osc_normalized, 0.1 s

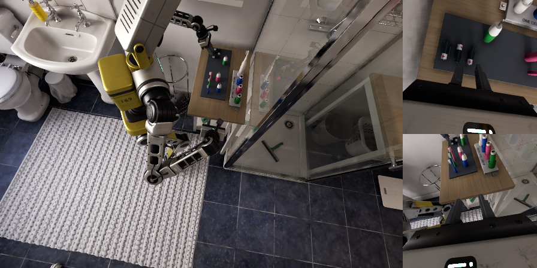R 288 -247 136, 44 69 -58, 84 -54 0, 39. L 501 272 59, 43 -26 -87, -52 -86 0, 25. Base. Camera 42 -573 973, 18 32 -93, 93 -37 5

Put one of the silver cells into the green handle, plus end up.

[0.000, 0.000, 0.000, 0.000, 0.000, 0.000, 0.29, 0.022, -0.011, -0.063, 0.000, 0.000, 0.000, 0.54, 0.000, 0.000, 0.000]
